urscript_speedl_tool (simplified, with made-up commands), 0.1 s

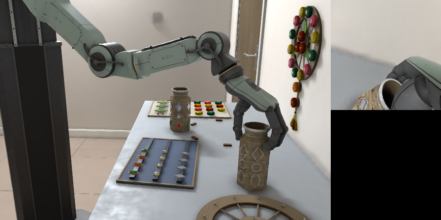R 236 296 746, -1 100 0, 84 0 -54, 68, tips 20 14 149, 27 100 150, 5 101 150, -16 96 145. Camera 431, 0 29 96, 100 -1 0

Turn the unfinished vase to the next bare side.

speedl(in_tool([0.013, -0.002, -0.011, 0.01, 0.00, 0.82]), a=5)
rq_move(138)
set_thumb([0.000, 0.000, 0.000])
set_index([0.000, 0.000, 0.000])
set_middle([0.000, 0.000, 0.000])
set_ring([0.000, 0.000, 0.000])
